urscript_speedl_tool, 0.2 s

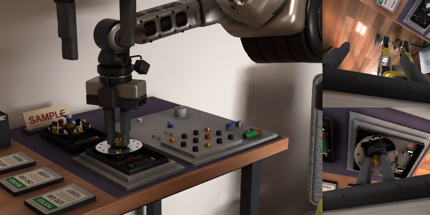R -89 364 1008, 1 100 0, 92 -1 -38, 20. L -85 124 732, 0 100 0, 57 0 82, 110. Base. Camera 1266, 0 28 96, 100 1 0

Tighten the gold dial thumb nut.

speedl(in_tool([-0.002, -0.002, -0.002, 0.00, -0.02, 1.07]), a=5) # right
rq_move(174) # right
speedl(in_tool([0.000, 0.000, 0.000, 0.00, 0.00, 0.00]), a=5) # left
rq_move(0) # left
set_base([0.000, 0.000, 0.00])
